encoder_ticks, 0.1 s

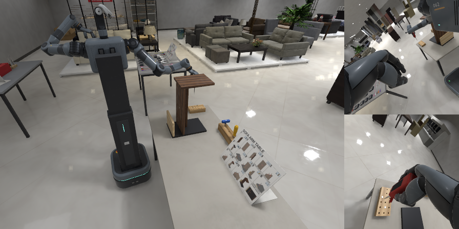R joints -34 34 47 81 12 -72 74, 33 -808 1059, -1 0 -100, -50 -86 0, 35, tips 17 25 123, 26 76 125, 6 77 125, -15 70 121. L joints 59 65 -20 113 125 -89 -32, 461 114 1452, -3 -12 -99, 15 98 -12, 11, tips 17 -33 124, 25 -60 125, 6 -60 125, -14 -60 120. Torso joints 918. Base. Camera -1516 21 1799, 78 -29 -56, -35 -93 -1
1665,2439,2578,2967,2186,1225,2895,35,17,25,123,26,76,125,6,77,125,-15,70,121,2716,2789,1824,3329,3475,1033,1688,11,17,-33,124,25,-60,125,6,-60,125,-14,-60,120,918,0,0,2048

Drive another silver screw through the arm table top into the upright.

1688,2441,2562,2896,2162,1271,2913,20,24,68,103,24,46,115,6,58,118,-15,70,121,2715,2790,1825,3328,3476,1032,1686,11,17,-33,124,24,-61,125,6,-60,125,-14,-60,121,918,0,0,2048
